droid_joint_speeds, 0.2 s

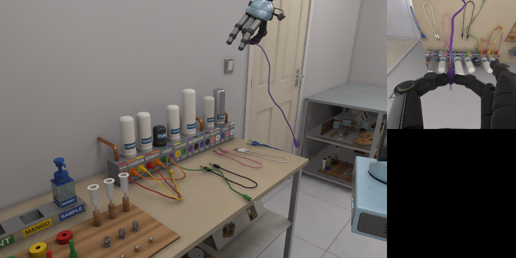R joints 96 16 84 89 -15 71 -84, 625 -259 1351, 31 -4 -95, 29 96 5, 7, tips 0 -17 156, 30 96 176, 0 13 160, -30 99 175. Torso joints 455. Base. Camera 244 987 1415, 43 -84 -33, -89 -46 0

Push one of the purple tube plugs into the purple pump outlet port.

[0.68, -0.05, 0.53, 0.28, 0.08, -0.15, -0.11, 1.00, 0.000, 0.000, 0.000, 0.000, 0.000, 0.000, 0.000, 0.000, 0.000, 0.000, 0.000, 0.000, 0.004, 0.000, 0.000, 0.00]
